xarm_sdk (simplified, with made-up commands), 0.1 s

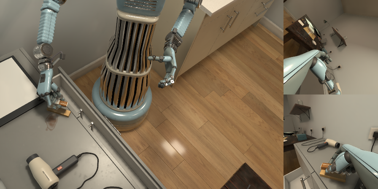R 507 -311 563, 11 62 -78, 99 -17 0, 0, tips 18 72 127, 16 104 127, 7 66 78, -9 62 62, -21 61 54. L 378 105 737, 45 -89 12, -89 -44 10, 108, tips 16 -23 126, 25 -155 127, 7 -155 127, -11 -156 122, -28 -156 103. Camera 1135 -75 1709, -53 10 -84, -5 99 16
right.set_servo_cartesian([507.4, -311.2, 563.5, -179.9, -39.1, 80.1])
right.set_gripper_position(0)
right.move_thumb(17.8, 71.8, 126.8)
right.move_index(16.4, 104.4, 127.2)
right.move_middle(6.8, 66.2, 78.1)
right.move_ring(-9.1, 61.7, 61.8)
right.move_little(-21.2, 60.8, 54.0)
left.set_servo_cartesian([378.4, 105.4, 737.0, 38.3, -81.1, 78.2])
left.set_gripper_position(850)
left.move_thumb(16.1, -22.9, 126.3)
left.move_index(24.9, -155.3, 127.3)
left.move_middle(6.5, -155.1, 127.3)
left.move_ring(-11.4, -155.8, 122.5)
left.move_little(-28.0, -155.7, 103.1)

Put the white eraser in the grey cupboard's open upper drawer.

right.set_servo_cartesian([480.9, -269.2, 574.3, -179.4, -39.4, 86.2])
right.set_gripper_position(4)
right.move_thumb(16.6, 78.5, 124.5)
right.move_index(17.6, 95.8, 126.1)
right.move_middle(7.7, 65.0, 74.7)
right.move_ring(-9.3, 61.7, 59.9)
right.move_little(-20.9, 60.9, 51.7)
left.set_servo_cartesian([378.2, 105.8, 737.2, 38.4, -81.1, 78.1])
